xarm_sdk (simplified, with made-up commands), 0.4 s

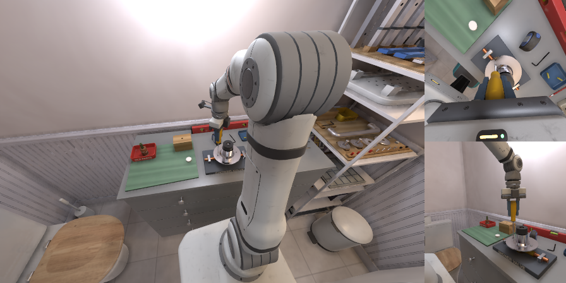R 478 -43 198, 0 0 -100, 75 -67 0, 27. Base. Camera 2 127 664, 68 -20 -70, -28 -96 0
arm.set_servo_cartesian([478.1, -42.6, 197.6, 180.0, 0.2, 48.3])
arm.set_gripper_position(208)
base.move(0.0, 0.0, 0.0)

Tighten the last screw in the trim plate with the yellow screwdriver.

arm.set_servo_cartesian([478.2, -43.1, 196.3, 180.1, 0.2, 96.4])
arm.set_gripper_position(0)
base.move(0.1, 0.0, 0.0)
